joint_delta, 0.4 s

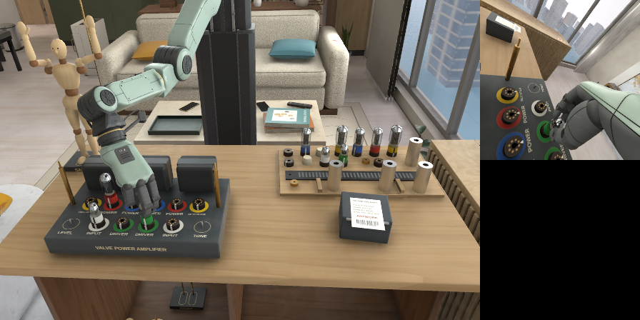R joints 18 51 47 31 -78 -61, 813 -118 131, 2 -2 -100, 75 66 0, 21, tips 20 35 149, 31 75 150, 8 75 150, -13 52 68. Torso joints 660. Base. Camera 1511 185 703, -84 -7 -53, -6 100 -4

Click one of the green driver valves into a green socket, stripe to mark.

R500500503499497502508t500497499i500504500m500505500r500498504 B500500500
